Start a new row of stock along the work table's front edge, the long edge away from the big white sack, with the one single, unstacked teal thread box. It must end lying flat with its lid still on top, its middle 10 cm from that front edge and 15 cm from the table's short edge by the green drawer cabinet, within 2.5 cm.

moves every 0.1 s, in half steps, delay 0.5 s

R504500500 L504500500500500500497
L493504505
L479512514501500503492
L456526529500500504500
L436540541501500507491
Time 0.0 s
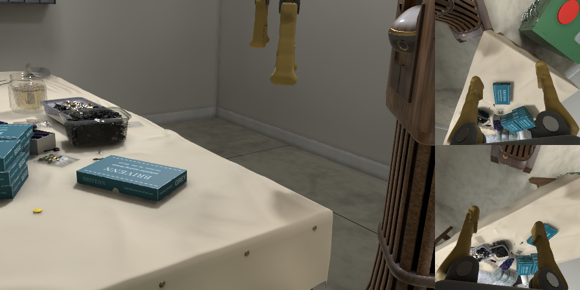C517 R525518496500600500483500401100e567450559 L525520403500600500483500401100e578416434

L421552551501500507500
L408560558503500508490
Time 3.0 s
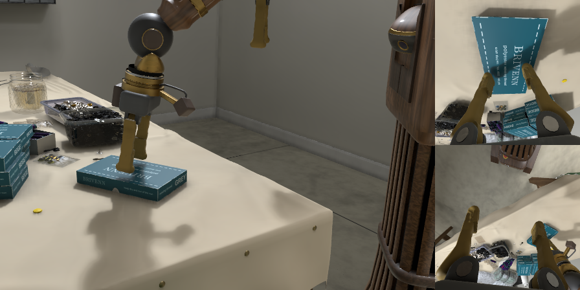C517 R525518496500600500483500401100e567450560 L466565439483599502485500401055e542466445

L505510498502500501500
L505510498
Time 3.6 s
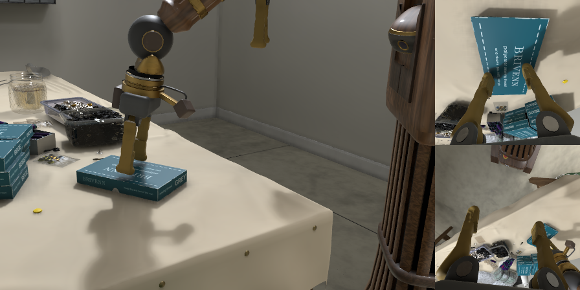C517 R525518496500600500483500401100e567450560 L466566439483599502485500401055e542467445

hold
R504498500
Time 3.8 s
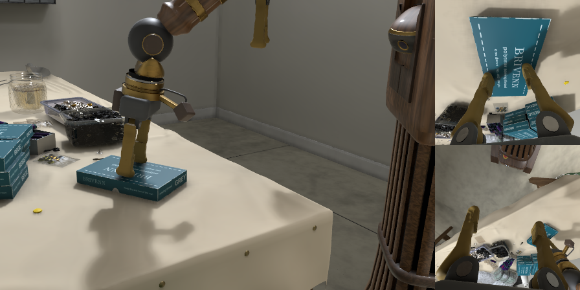C517 R525518496500600500483500401100e567450560 L466567439483599503485500401055e541467444

hold
hold
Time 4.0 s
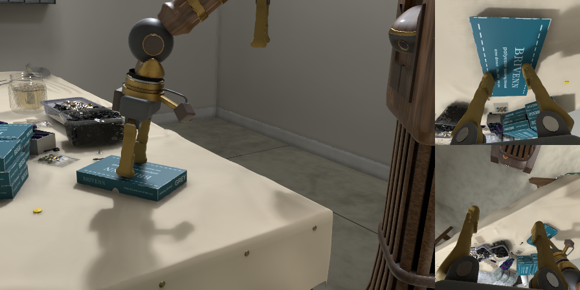C517 R525518496500600500483500401100e567450560 L466567439483599503485500401055e541468444

L505498498
L505502498
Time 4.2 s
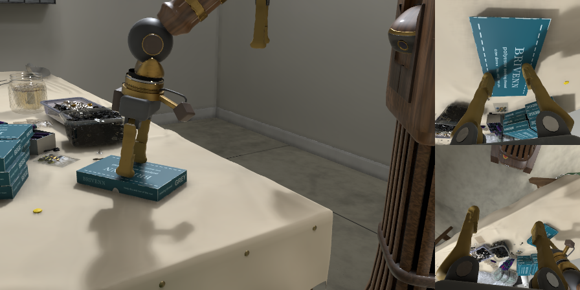C517 R525518496500600500483500401100e567450560 L466566439483599503485500401055e541467444

L514504498
L529502497
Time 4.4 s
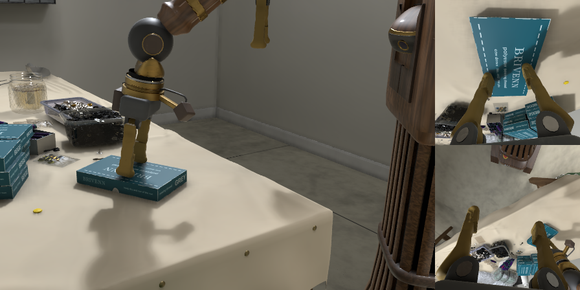C517 R525518496500600500483500401100e567450560 L466566439483599503485500401055e541467444

L551504493
L575504490500500500500
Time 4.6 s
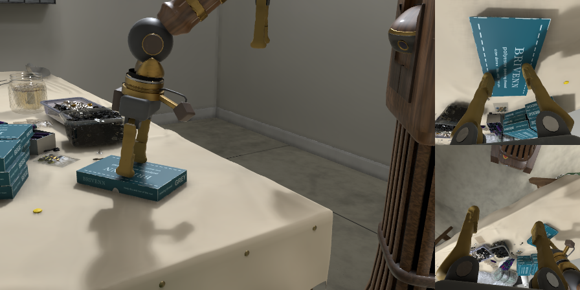C517 R525518496500600500483500401100e567450560 L466566439483599503485500401055e541467444

L600504485
L618504483
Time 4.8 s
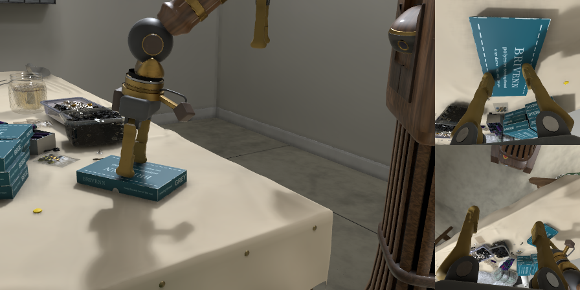C517 R525518496500600500483500401100e567450560 L466567439483599503485500401055e541467444

L629504482
L635504480
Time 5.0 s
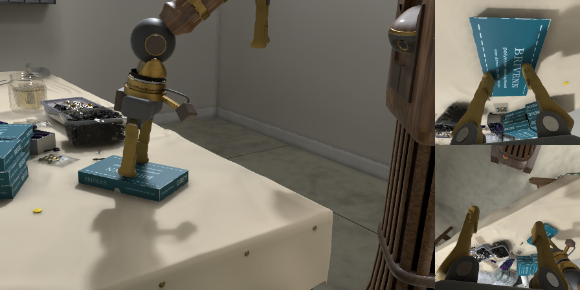C517 R525518496500600500483500401100e567450560 L468567439483598503485500401055e541466444

L629504482
L620504482
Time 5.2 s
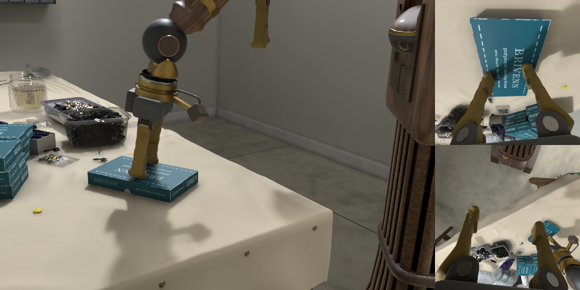C517 R525518496500600500483500401100e567450560 L473567438482598503485500401055e543462445

L600504485
L576504488
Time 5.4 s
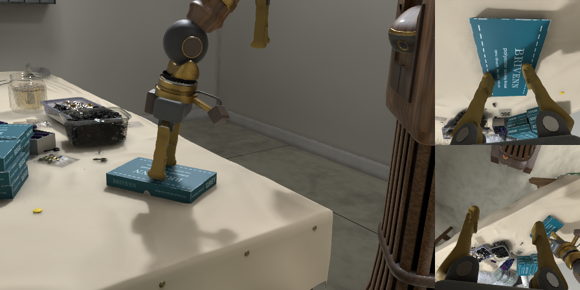C517 R525518496500600500483500401100e567450560 L482567437482598503485500401055e545456444

L552504491
hold
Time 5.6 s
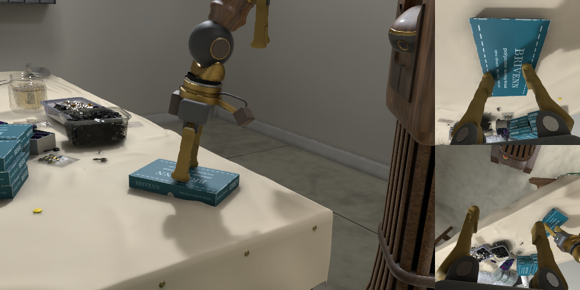C517 R525518496500600500483500401100e567450560 L493567436482598503485500401055e547450442

hold
hold
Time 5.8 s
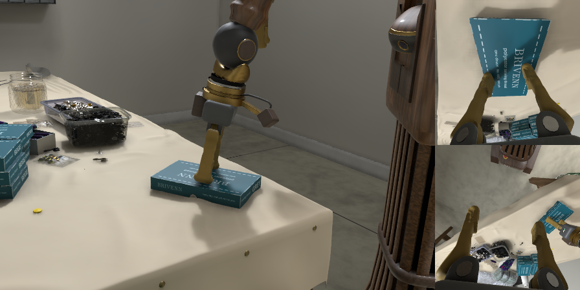C517 R525518496500600500483500401100e567450560 L502567435482598503485500401055e549445437

hold
L509482496
